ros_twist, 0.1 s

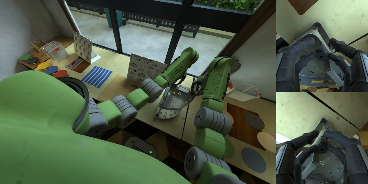R 623 -194 321, 0 0 -100, -83 -56 0, 10, tips 19 -14 145, 18 12 145, -18 19 146, -18 -18 146. L 625 -29 321, 0 0 -100, 81 -59 0, 28, tips 18 22 146, 18 -22 147, -18 -22 147, -18 22 146. Base. Camera 97 30 908, 47 24 -85, 45 -89 0

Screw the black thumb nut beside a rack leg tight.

right_twist: {linear: {x: -0.037, y: -0.005, z: 0.000}, angular: {x: 0.01, y: -0.01, z: -2.02}}
right_gripper: {position: 0.000}
right_thumb: {thumb_x: 0.000, thumb_y: 0.000, thumb_z: 0.000}
right_index: {index_x: 0.000, index_y: -0.015, index_z: 0.005}
right_middle: {middle_x: 0.000, middle_y: -0.011, middle_z: -0.001}
right_ring: {ring_x: 0.000, ring_y: 0.013, ring_z: -0.005}
left_twist: {linear: {x: -0.034, y: 0.011, z: -0.001}, angular: {x: 0.02, y: 0.01, z: 2.11}}
left_gripper: {position: 0.029}
left_thumb: {thumb_x: 0.000, thumb_y: 0.000, thumb_z: 0.000}
left_index: {index_x: 0.000, index_y: 0.000, index_z: 0.000}
left_middle: {middle_x: 0.000, middle_y: 0.000, middle_z: 0.000}
left_ring: {ring_x: 0.000, ring_y: 0.000, ring_z: 0.000}
cmd_vel: {linear: {x: 0.000, y: 0.000}, angular: {z: 0.00}}
